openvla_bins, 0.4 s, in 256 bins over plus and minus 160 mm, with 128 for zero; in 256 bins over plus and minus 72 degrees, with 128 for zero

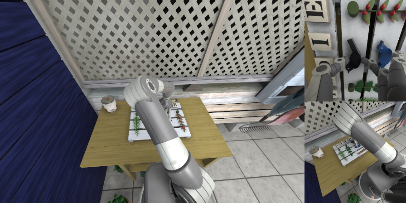R 112 96 935, 0 70 71, 6 71 -70, 33, tips 0 -30 176, 30 112 167, 0 26 178, -30 113 166. Base. Camera 811, 0 -70 -71

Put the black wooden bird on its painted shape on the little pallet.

128 133 133 128 128 128 29 128 128 128 128 128 128 128 128 128 128 128 128 128 128 128
